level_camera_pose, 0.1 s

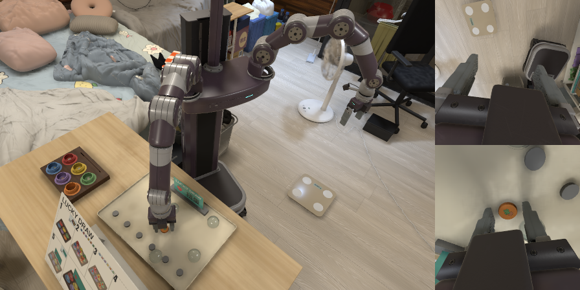R -138 1002 500, 0 100 0, -99 0 -12, 48. L 686 830 990, 0 100 0, -88 0 -48, 94. Base. Camera 1023, 5 73 69, 100 -7 0
R465751375500600500401500488048 L671708497500600500412500452094 B500500500

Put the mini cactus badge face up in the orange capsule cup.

R466751375500600500401500488048
